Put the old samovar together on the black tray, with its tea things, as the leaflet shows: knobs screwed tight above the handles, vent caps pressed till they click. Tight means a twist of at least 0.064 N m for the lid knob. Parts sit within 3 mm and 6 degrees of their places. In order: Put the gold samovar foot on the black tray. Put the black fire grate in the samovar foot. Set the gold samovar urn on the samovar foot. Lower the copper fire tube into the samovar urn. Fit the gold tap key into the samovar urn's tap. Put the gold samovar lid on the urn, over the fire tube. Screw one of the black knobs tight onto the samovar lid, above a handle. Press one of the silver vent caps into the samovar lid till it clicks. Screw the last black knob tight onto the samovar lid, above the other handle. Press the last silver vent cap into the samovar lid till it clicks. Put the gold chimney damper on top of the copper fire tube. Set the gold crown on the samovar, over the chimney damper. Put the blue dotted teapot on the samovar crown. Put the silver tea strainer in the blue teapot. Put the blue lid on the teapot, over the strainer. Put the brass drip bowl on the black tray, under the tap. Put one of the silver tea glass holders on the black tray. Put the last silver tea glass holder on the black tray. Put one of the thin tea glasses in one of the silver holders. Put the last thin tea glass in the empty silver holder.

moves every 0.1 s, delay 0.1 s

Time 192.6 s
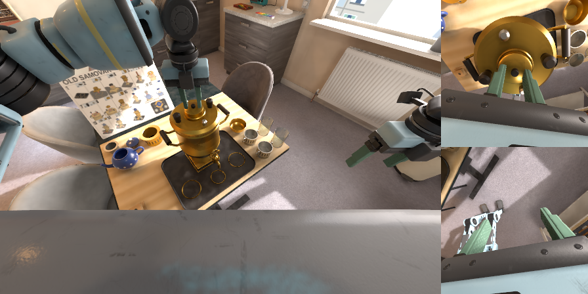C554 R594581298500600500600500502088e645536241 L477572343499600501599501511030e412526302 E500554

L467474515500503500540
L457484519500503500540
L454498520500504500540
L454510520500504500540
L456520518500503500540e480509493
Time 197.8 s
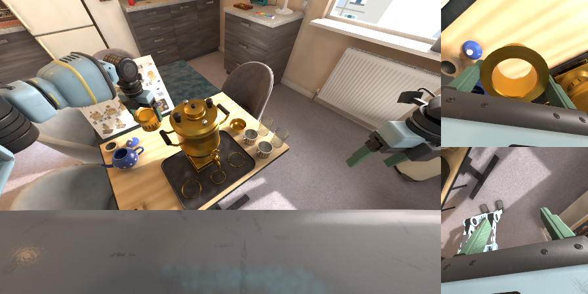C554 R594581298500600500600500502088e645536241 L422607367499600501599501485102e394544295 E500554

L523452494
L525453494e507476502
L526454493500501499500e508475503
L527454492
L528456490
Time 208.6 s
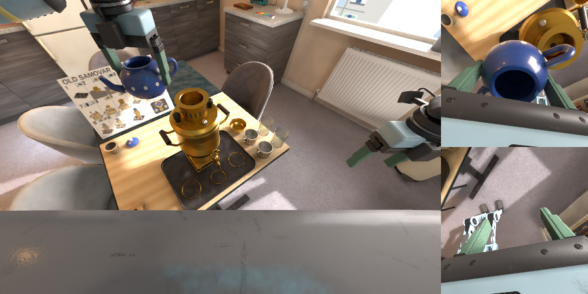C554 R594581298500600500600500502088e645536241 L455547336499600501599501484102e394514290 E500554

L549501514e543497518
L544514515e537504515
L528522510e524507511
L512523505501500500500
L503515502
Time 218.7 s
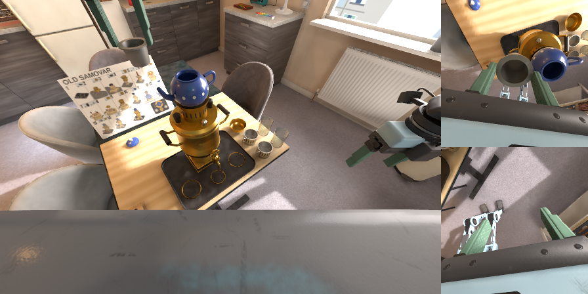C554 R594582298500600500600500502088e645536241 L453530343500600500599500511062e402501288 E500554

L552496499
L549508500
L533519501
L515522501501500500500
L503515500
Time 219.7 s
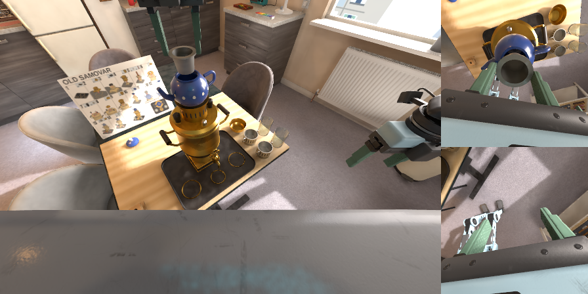C554 R594581298500600500600500502088e645536241 L477535343500600501599500511062e419501295 E500554

hold
L499500501
hold
L500500500
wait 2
L501504500499500500500
L501508499498500500500
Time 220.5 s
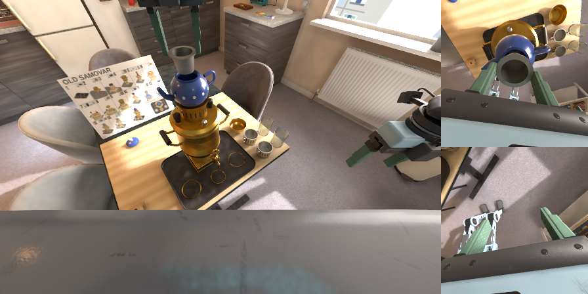C554 R594581298500600500600500502088e645536241 L477535343500600501599500511062e420501295 E500554

L501510499
L500510500
L500513500e497503501
L500515500e498503502
L500515500e497506503
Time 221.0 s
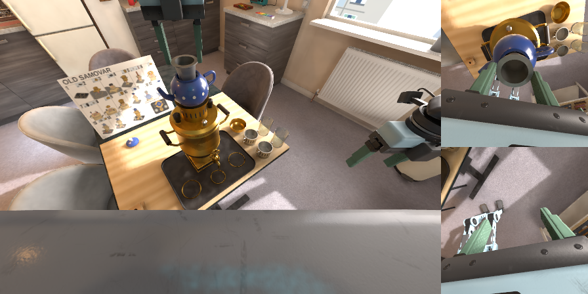C554 R594581298500600500600500502088e645536241 L477541343500600499599501511062e419503296 E500554

L500514500e496506502
L500511500e498504502
L500507500e499502501
L500503500
L500501500
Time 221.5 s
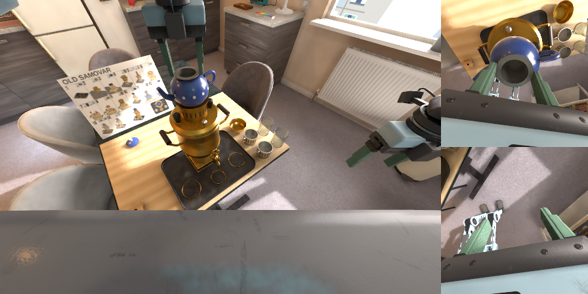C554 R594581298500600500600500502088e645536241 L477547343500600499599501511062e417505296 E500554

hold
hold
hold
L500500500500501500518
hold
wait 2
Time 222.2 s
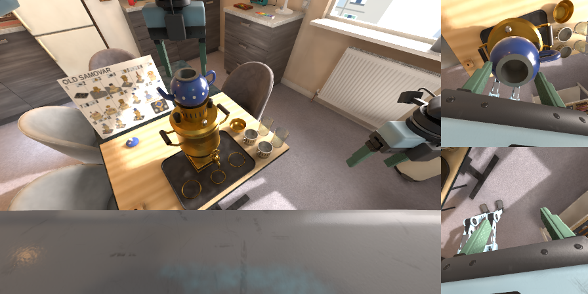C554 R594581298500600500600500502088e645536241 L477548343499600499599501510080e417505296 E500554

hold
hold
L498487501
L492474502
L478471505501499500500
L463477508502499500460
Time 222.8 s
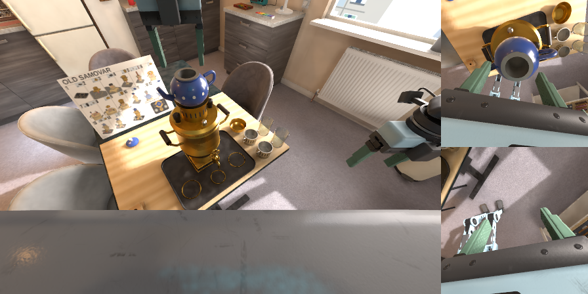C554 R594581298500600500600500502088e645536241 L475540343500600500599500510080e417503296 E500554

L453491511502500500500e473498490
L450505511e469504490
L451518510502500501500
L455525510
L458533509501500501500
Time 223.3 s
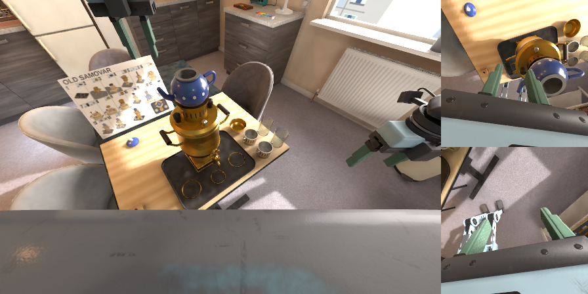C554 R594582298500600500600500502088e645536241 L449541349499600503599500511040e403504291 E500554

L460533509502500500500
L462536508502500500500e473517489
L464538507502500500500
L466539507502500501500
L468541507502500501500
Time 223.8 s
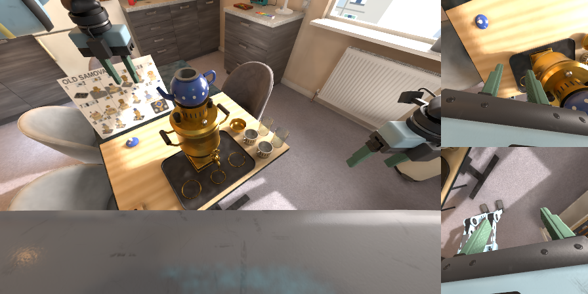C554 R594581298500600500600500502088e645536241 L428561353499600507599500510040e388515286 E500554

L469543506502500500500
L470543506502500500500e485519492
L471543506502500500500e488517493
L472544506503500500500e489518494
L472545506
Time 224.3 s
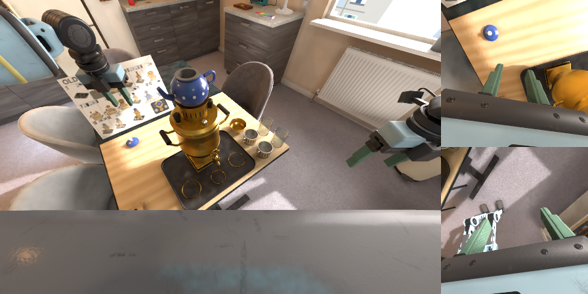C554 R594581298500600500600500502088e645536241 L412585357499599510599500510040e379526282 E500554

L473545506502500501500
L474546505502499501500
L476546505502500500500
L476546505503500500500e498519498
L477547505e502517501
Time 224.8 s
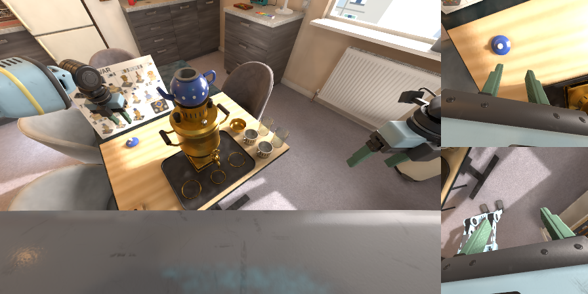C554 R594581298500600500600500502088e645536241 L397610360499599514599500511040e376538280 E500554

L478547505502500500500
L480546505502500501500
L486538505502500501500
L493527504502500500500
L497514502
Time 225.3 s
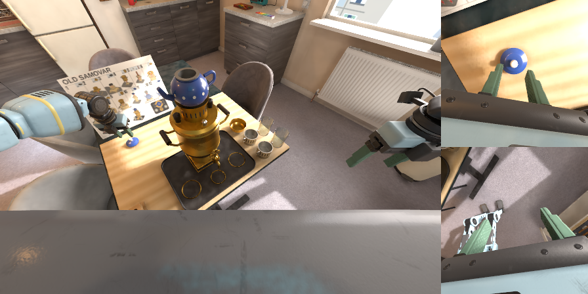C554 R594581298500600500600500502088e645536241 L387634362498599517599500511040e379550282 E500554

hold
L500500500
hold
L500501500
L501508501
L501514502
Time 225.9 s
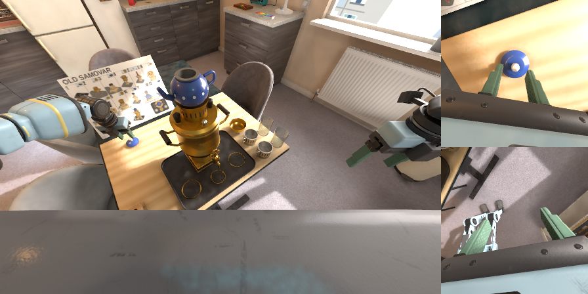C554 R594581298500600500600500502088e645536241 L387637363498598518599500511040e379552282 E500554

L501515502
L501512502
L500507501
hold
hold
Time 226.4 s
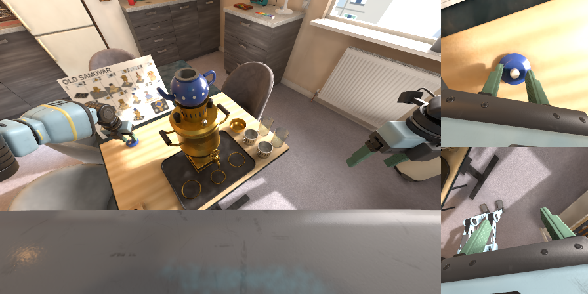C554 R594581298500600500600500502088e645536241 L387643364498598518599500511040e382556284 E500554

L500500500500500500460
hold
hold
hold
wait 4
L502486500
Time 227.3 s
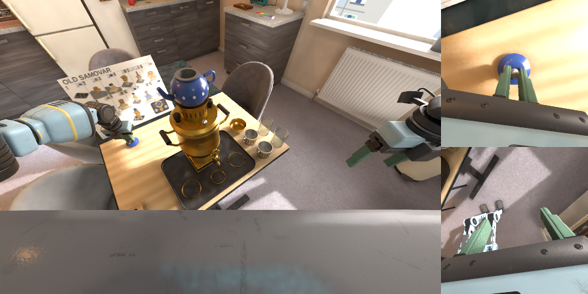C554 R594581298500600500600500502088e645536241 L387643364498598518599500511014e382556284 E500554

L504471500e492481497
L510458498e489474495
L517453496e489473494
L520450495
L522449495
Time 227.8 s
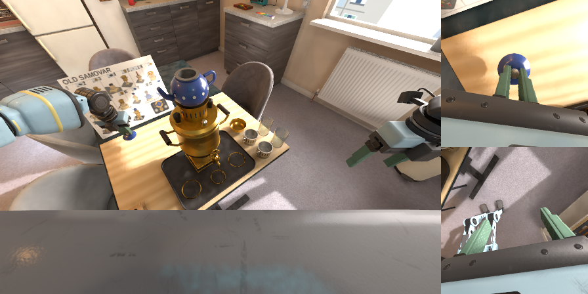C554 R594581298500600500600500502088e645536241 L391626363498598518599500511014e378546281 E500554

L524450495
L525450495e500477499
L525450495e502476500
L526451495e503478501
L527453494e505479502
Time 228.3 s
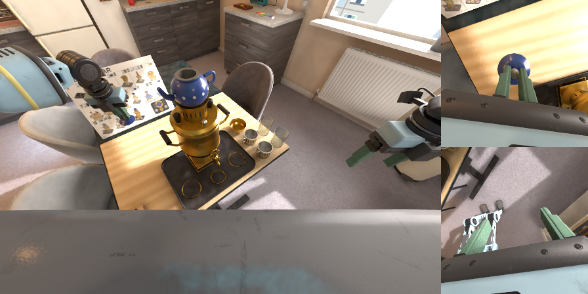C554 R594581298500600500600500502088e645536241 L404598360498598518599500511014e376533279 E500554

L528452494
L529451494
L529456494
L531454494
L532455493e516477507
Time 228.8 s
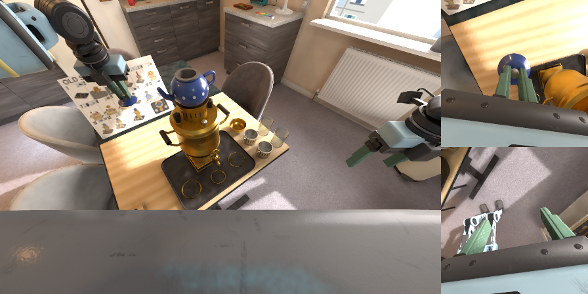C554 R594582298500600500600500502088e645536241 L420572357498598518599500511014e380522281 E500554

L533456492e518474506
L534458492
L536459492
L537462492
L540462491
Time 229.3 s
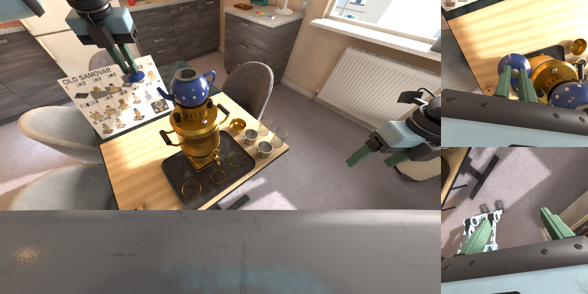C554 R594581298500600500600500502088e645536241 L438549352497598518599501511014e390510285 E500554

L543466490e529479506
L545471489e531479505
L548478489e534482506
L550491488e532489507
L547504488500501500500e528496508
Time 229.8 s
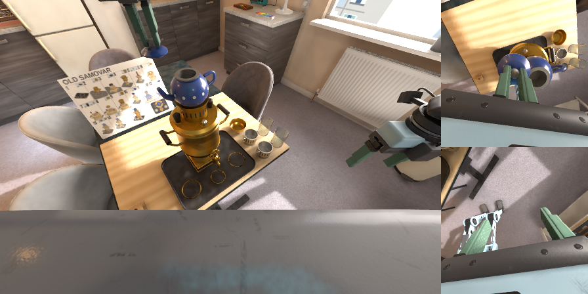C554 R594581298500600500600500502088e645536241 L462531347497598518599501511014e407499289 E500554

L532515492e516501506
L514522497
L504515499
L500505500
hold
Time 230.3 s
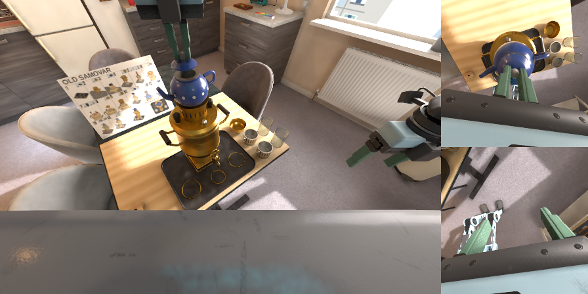C554 R594581298500600500600500502088e645536241 L477538343497598518599501510014e415499292 E500554

hold
L501504499
L501508499
L501510500
L500509500
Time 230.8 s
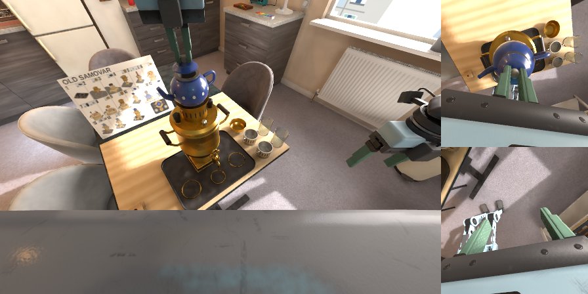C554 R594581298500600500600500502088e645536241 L477539343497598518599501510014e414500293 E500554

L500507500
L500505500500500499500
L500503500
hold
hold
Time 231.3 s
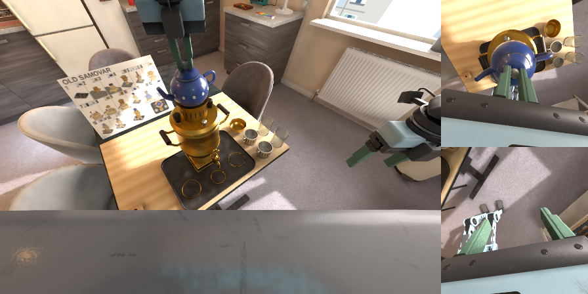C554 R594581298500600500600500502088e645536241 L477543343498598518599500510014e413502293 E500554

L500501500500500500520
hold
hold
hold
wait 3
R495498513502500500500 L500486497
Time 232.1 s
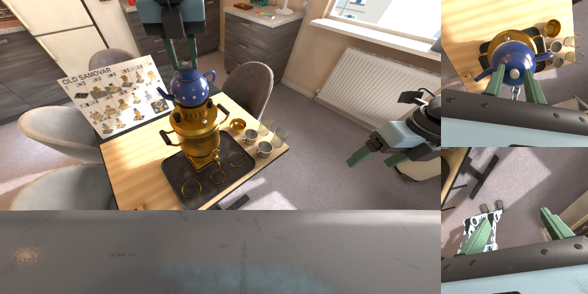C554 R594581298500600500600500502088e645536241 L477543343498598518599500510034e413502293 E500554

R489497526504499500500 L497474492
R483498538505499500500 L484473482499500500500
R479499546507499500500 L470482473497501500500e470492483
R476500549508499500500 L460494469497502500500e459499480
R476502548508499500517 L456507468497501500500e453507478
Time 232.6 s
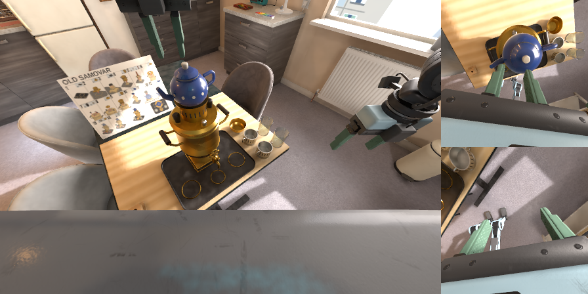C554 R587580314500600508600500503088e641533255 L470533335498599516600500510034e406498288 E500554

R476504548508499500500 L456516469496501500500e454513478
R476505548508499500520 L457520471496501500500e456517477
R475507548508499500500 L457525473497501500500e458521476
R474507547508499500500 L458527475497502500500e461522474
R473510545508499501500 L459530476496502500500
